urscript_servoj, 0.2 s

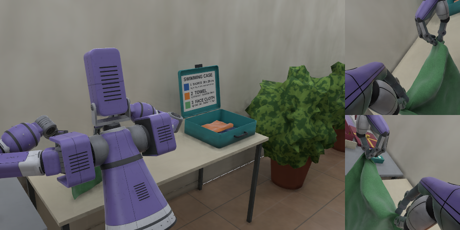R joints 94 58 -53 141 67 -77 41, 410 -97 256, 9 7 -99, 79 60 11, 0, tips 18 42 122, 24 58 125, 3 56 125, -12 52 122. L joints 103 63 -63 141 69 -70 42, 408 105 257, 10 -7 -99, -79 59 -12, 0, tips 14 -51 120, 21 -55 125, 4 -57 124, -13 -52 122. Torso joints 427. Base. Camera -941 529 922, 73 -60 -33, -63 -78 3
servoj([1.6414, 1.0135, -0.9246, 2.4598, 1.1763, -1.3495, 0.7211]) # right
rq_move(254) # right
set_thumb([0.018, 0.042, 0.122]) # right
set_index([0.024, 0.058, 0.125]) # right
set_middle([0.003, 0.056, 0.125]) # right
set_ring([-0.012, 0.052, 0.122]) # right
servoj([1.7988, 1.1041, -1.1049, 2.4683, 1.2049, -1.2274, 0.7412]) # left
rq_move(255) # left
set_thumb([0.014, -0.051, 0.120]) # left
set_index([0.021, -0.055, 0.125]) # left
set_middle([0.004, -0.057, 0.124]) # left
set_ring([-0.013, -0.052, 0.122]) # left
set_torso([0.427])
set_base([0.000, 0.000, 0.0000])

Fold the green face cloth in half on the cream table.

servoj([1.6854, 1.0457, -0.8578, 2.4560, 1.2913, -1.3353, 0.6687]) # right
rq_move(255) # right
set_thumb([0.019, 0.068, 0.109]) # right
set_index([0.020, 0.039, 0.117]) # right
set_middle([0.004, 0.048, 0.121]) # right
servoj([1.8516, 1.1080, -1.0482, 2.4641, 1.3047, -1.2312, 0.7069]) # left
set_thumb([0.019, -0.069, 0.110]) # left
set_index([0.020, -0.038, 0.118]) # left
set_middle([0.005, -0.049, 0.121]) # left
